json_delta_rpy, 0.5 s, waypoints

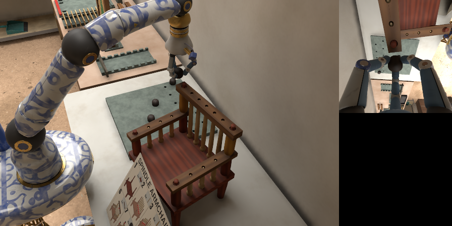R 585 65 414, 0 1 -100, -91 41 1, 28, tips 0 -22 146, 18 11 146, -20 12 146. Base. Camera 228 -773 1064, 26 68 -68, 93 -37 -1

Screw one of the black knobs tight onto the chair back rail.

{"arm": {"position": {"x": 7.6, "y": -37.2, "z": 4.2}, "rotation": {"roll": -0.1, "pitch": 0.5, "yaw": 6.9}, "grip": 0.10, "thumb": {"thumb_x": 0.0, "thumb_y": 6.0, "thumb_z": -2.0}, "index": {"index_x": -8.0, "index_y": -5.0, "index_z": -3.0}, "middle": {"middle_x": 6.0, "middle_y": -4.0, "middle_z": -2.0}}, "base": {"forward": 0.0, "left": 0.1, "turn_left": 0.0}}
